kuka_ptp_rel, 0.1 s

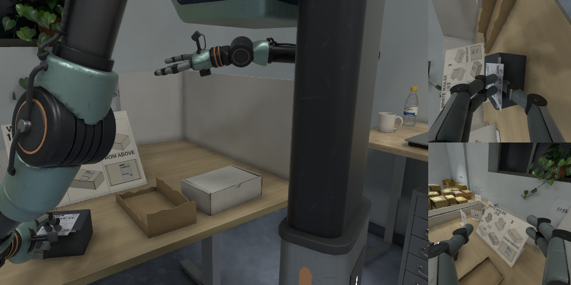R joints -34 42 137 12 -17 103, 457 -221 440, 90 39 -20, 42 -89 16, 92, tips 0 -55 146, 12 54 147, -12 54 147. L joints 7 14 42 97 -63 -118, 462 191 80, 44 -80 -41, -28 32 -91, 3, tips 0 9 146, 12 -12 146, -12 -11 147. Torso joints 905. Base. Camera -253 553 495, 55 -79 -27, -82 -57 -1

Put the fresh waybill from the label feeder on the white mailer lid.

R: PTP_REL {A1 0.02, A2 0.00, A3 -0.02, A4 0.05, A5 0.00, A6 -0.03}
R: GRIP(92.3)
L: PTP_REL {A1 -0.12, A2 0.06, A3 0.27, A4 -0.02, A5 -0.01, A6 0.19}
L: GRIP(0.3)
L: SET_index({index_x 0.0, index_y 1.1, index_z 0.0})
L: SET_middle({middle_x 0.0, middle_y 1.8, middle_z 0.0})
